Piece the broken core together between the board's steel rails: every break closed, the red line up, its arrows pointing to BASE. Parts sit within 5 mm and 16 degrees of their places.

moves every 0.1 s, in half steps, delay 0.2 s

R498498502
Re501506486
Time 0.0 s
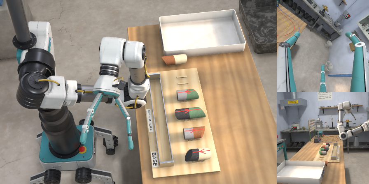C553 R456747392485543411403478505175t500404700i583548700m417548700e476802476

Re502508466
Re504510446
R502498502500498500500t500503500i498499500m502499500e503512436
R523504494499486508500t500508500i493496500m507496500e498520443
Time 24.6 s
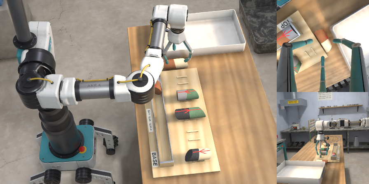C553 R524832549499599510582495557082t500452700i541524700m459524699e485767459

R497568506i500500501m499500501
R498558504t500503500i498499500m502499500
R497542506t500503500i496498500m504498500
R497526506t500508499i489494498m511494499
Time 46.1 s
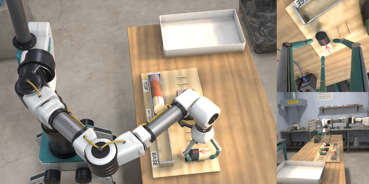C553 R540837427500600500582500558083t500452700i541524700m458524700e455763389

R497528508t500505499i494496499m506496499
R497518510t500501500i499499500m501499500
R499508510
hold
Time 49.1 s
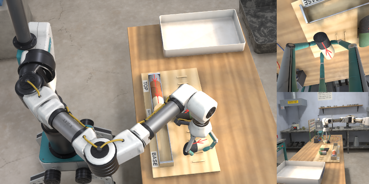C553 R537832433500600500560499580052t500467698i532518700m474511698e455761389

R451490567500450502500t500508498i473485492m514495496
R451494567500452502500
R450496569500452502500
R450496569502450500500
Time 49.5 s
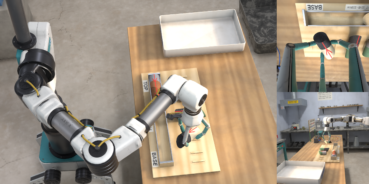C553 R530830443500600500536500593052t500468698i532518700m474511698e455760389

R450496569502450500500t500508499i475485493m515500497
R453496567502450500500
R453496567500450500500e511494511
R453496567500450500500
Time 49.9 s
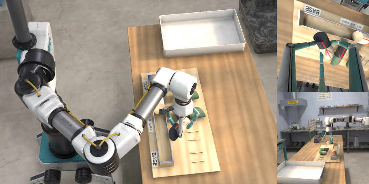C553 R523830452500600500511500599051t500468697i531518700m474509698e455760389

R451496567500452500500i475484493m516501497
R451496567500452500500
R453496567500452502500
R457496562500450502500
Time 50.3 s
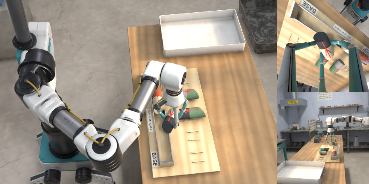C553 R514830464500600500480500598051t500468698i532518700m474510698e458759392

R462496552500452502500
R470496541502458500500i475484493m516502497
R477496532502468500500
R486496519502480500500
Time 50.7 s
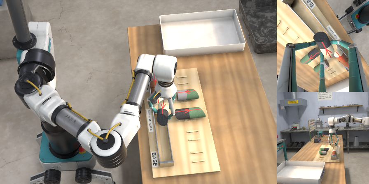C553 R507830474500600500453500588051t500468698i532518700m475510698e461760395

R491496511500490500500
hold
hold
hold
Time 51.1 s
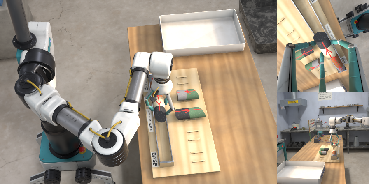C553 R505830477500600501443499582051t500468698i533517701m475511698e462760396

R500502504498498500500
R500510504
R500524504e504508504
R500536504e500514498
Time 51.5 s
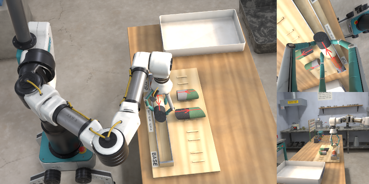C553 R505831477500600500443500582051t500468698i533517701m475511698e462760397

R498542502e498518496
R498542502
R498536502
R498530502i473485492m516503497
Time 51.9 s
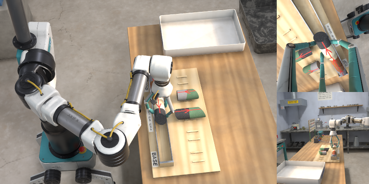C553 R505837478500600500443500582051t500468698i533517701m475511698e462762397

R498522502
R498516500
R498510502
R498508502i473486493m512496497
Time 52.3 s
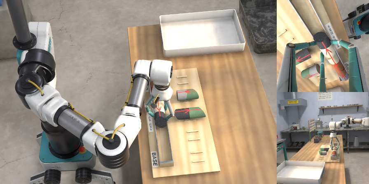C553 R505843477500600500443500582051t500468698i533518700m475511698e462765397

Rt500502500i480490495m506499499
Rt500494501i494498498m495506501
Rt500489501i504504499m488512501
Rt500489501i506505499m487513501
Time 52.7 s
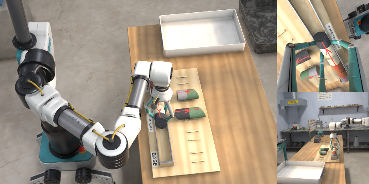C553 R505844477499600500442500582054t500466699i533518700m473510698e463766397

Rt500492501i506505500m490510501
Rt500498500i503502500m497503500
Rm500499500
Rt500497500i503502500m498500500
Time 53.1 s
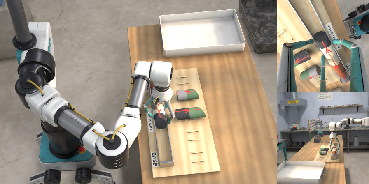C553 R505844477500600500443500582077t500455699i539522699m461523699e463766397

R498496502t500497500
R498494502i502501500m498501500
hold
R500494502
hold
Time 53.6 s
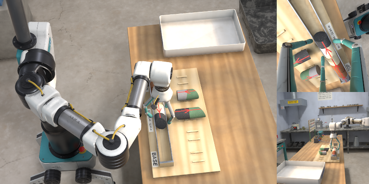C553 R505844477500600500443500582082t500452699i541524699m458524699e463766397

hold
hold
R498486502
R498474502
R498458502
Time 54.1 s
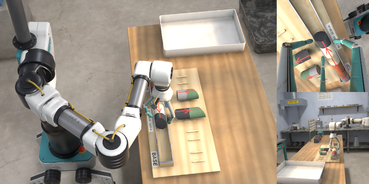C553 R506844477500600500443500582082t500452699i541524699m458524699e463766397

R500450502500498500500
R510448503500492500500
R526452501500484500500
R546464501500472500500e512480517
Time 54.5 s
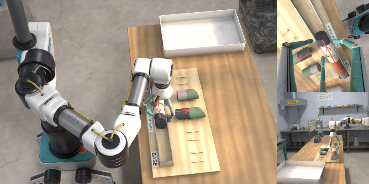C553 R506837477500600500442500582082t500452699i541524699m458524699e462763397

R566476499500464500500
R587488499500458500500
R601496499500454498500
R601500499500454498500
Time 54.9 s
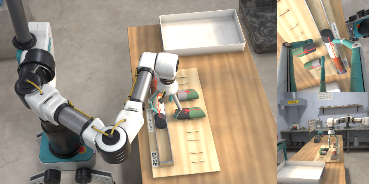C553 R514832477500600500430500571082t500452699i541524699m458524699e465760401

R591500498498456498500
R569500497498462498500
R550498499498470498500
R530498499500480498500
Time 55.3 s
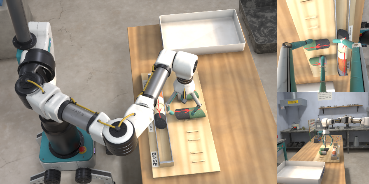C553 R530832477499600500414499551082t500452699i541524699m458524699e470761408

hold
hold
hold
hold
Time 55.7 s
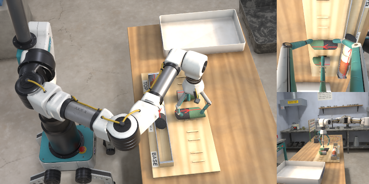C553 R536832476500600500409500541082t500452699i541524699m458524699e472762410

R498514504498502498500
R496530504498504498500e500510500
R496546504
R496548504
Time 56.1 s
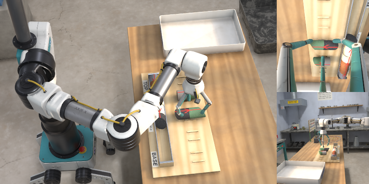C553 R536833476500600500409500542082t500452699i541524699m458524699e472762410

R498544504
R498538504m501500500
R497530508t500505500i494496500m506497500
R497518510t500501500i499499500m501499500
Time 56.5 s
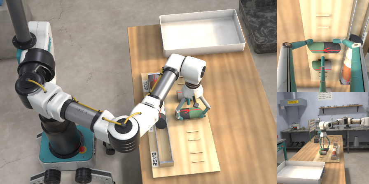C553 R535842477501600499410501543082t500452699i541524699m459524699e472766410

R497508510
R497502506m498501500
hold
hold
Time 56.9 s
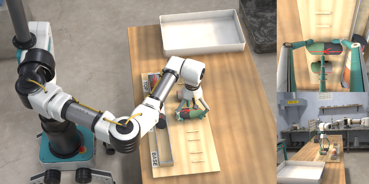C553 R535845478501600499410501543079t500454699i540522699m460523699e472767411

hold
Rt500505500i496498500m504498500
hold
Rt500500501i496498500m504498500
Rt500498500i495498500m504498500
Rm504498500
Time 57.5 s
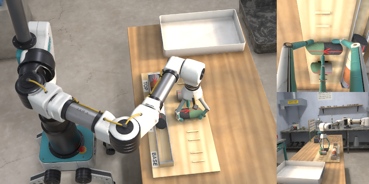C553 R535845478501600499410501543073t500456700i538521699m463521699e472767411

Ri495498500m504498500
Rm504498500
Ri495498500m504497500
Rm504497500
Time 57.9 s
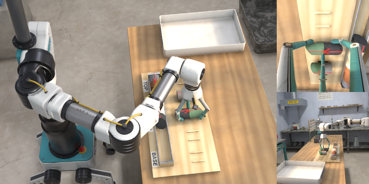C553 R535845478501600499410501543071t500454700i537520700m467519699e472767411

Ri499501500m504497500
Rt500506499i492497498m507496498
Rt500513498i484492497m514492496
Rt500517497i477489495m521488494
hold
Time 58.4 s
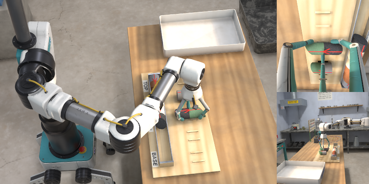C553 R535845478501600500410501543063t500458699i533516699m471517699e472767411

R498494504t500514498i480495496m525485493
R498486504i482498496m523486493
R498474504500504500500
R498458504500512500500i482499496m523485493
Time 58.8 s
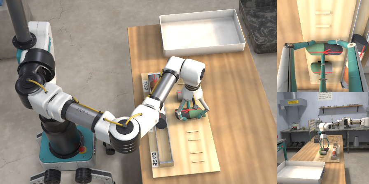C553 R535845478501600499410501543055t500463698i528510698m471517700e472767411

R496444500500522500500
R492434495500534500500t500508498i482501496e497470494
R485436490500544500500e490466485
R477442486500548500500t500508499i482502497
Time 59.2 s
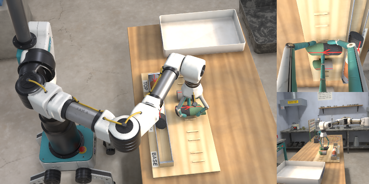C553 R535838478501600500414501552053t500466698i527510698m469518700e472764411

R468454481500550500500
R460466476500550500500i482502497m526485493
R457478471500550500500
R455488471502550500500t500509498i484494496m526486493
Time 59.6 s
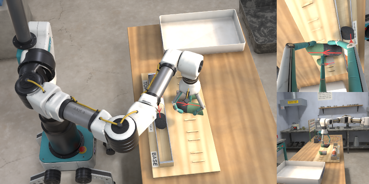C553 R531831475501600499432501574053t500466698i526512698m468518700e469760406

R453494471502548500500
R453496471502548502500
R453496471500548502500i484499496
R453494471500550502500i483501496
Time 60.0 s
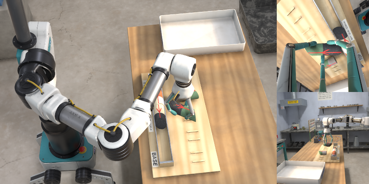C553 R525830470501600500452500588051t500468698i526508698m468517700e465760401

R453496471500550500500m525485493e466498460
R453494469500550500500i483501496e464498460
R453496469500550500500i483501496e462498460
R453494471500550500500i483502496e460496462
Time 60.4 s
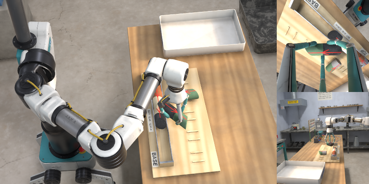C553 R516830464500600500483500598051t500468698i525508698m468517700e459760393

R453494471500550500500
R453496471500548500500
R455496471500548502500
R460496476500548502500
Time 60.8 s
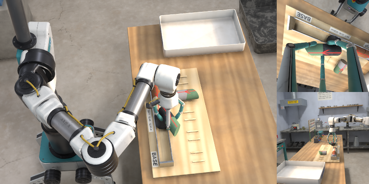C553 R509830459500600500511500599051t500468698i525509698m467517700e452759386

R468494481500546500500
R475494485500538500500i483503496m527486492
R483494492500526500500
hold
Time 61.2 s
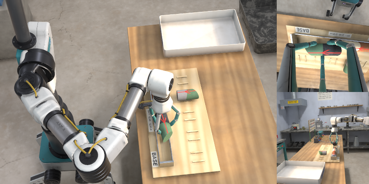C553 R503830455500600500537500593051t500468698i525509698m467517700e447760382

R494494499
hold
hold
hold
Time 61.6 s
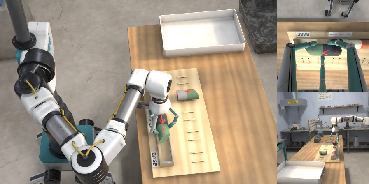C553 R502830454500600500542500591051t500468698i525510698m467517700e446760381

R497504506498500498500
R497512508
R495526508496502500500
R497534506
R496540504498500500500t500505499i482503496
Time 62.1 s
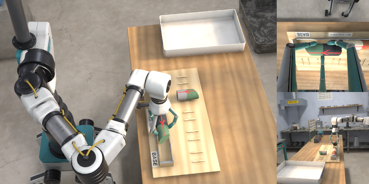C553 R502832454500600500542500591051t500468698i525510698m467517700e446760382

R498540502
R498534502
R498528502
R498522502e496506496
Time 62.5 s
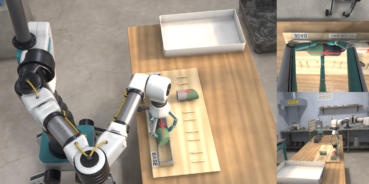C553 R502840455500600499542501591051t500468698i524510698m467517700e447764382

R498516502
R498510502
R498506502t500504500i489499498m522490495
Rt500501500i496501499m507497499
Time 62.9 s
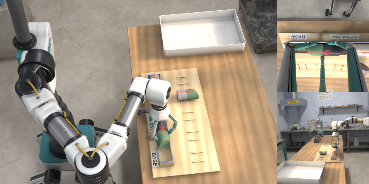C553 R502844455500600499542501591051t500468698i524510698m467517700e447765382

Rt500499500i500501500m499500500
Ri500502500m498501500
Rt500499500i501502500
Rt500498500i502502500m499501500
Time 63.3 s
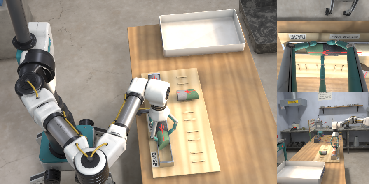C553 R502844455501600499542501591054t500467698i526510698m465518700e447765382

Rt500493500i506506500m496503500
Rt500488501i514512501m493505500
Ri515513501m495505499
Rt500497501i514512501m500501499
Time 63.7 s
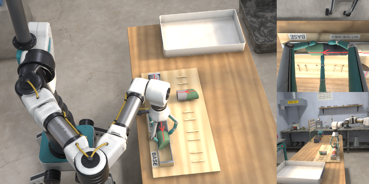C553 R502844454500600499542501591067t500459698i531515698m461521700e447765382

Rt500498501i506505501m501500500
R498496502t500498500i501500500m499501500
R498492502i498498500
Rt500499500m499501500
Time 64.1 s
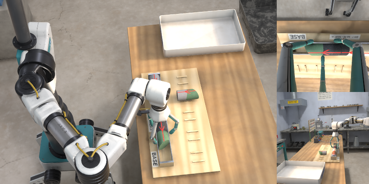C553 R502844455500600499542501591083t500454699i544526700m460523700e447765382

R498494502i498499500
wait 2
R498486502
R498474502
R498458502
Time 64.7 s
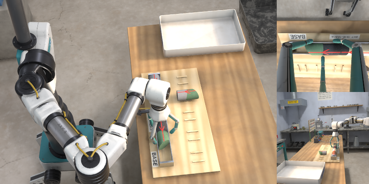C553 R502844455500600499542501591083t500452699i542524699m458524700e447765382

R500450504500502500500
R506446515500506500500
R515450528500510500500
R529462549500518500500
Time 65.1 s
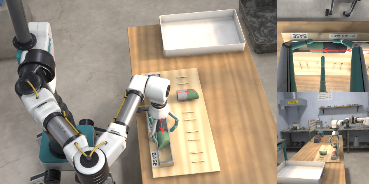C553 R502839455500600499543501591083t500452699i542524699m458524700e447763382

R541474567500524500500e555484550
R557486586500528500500e571484570
R568494602500528500500
R575500610500530498500
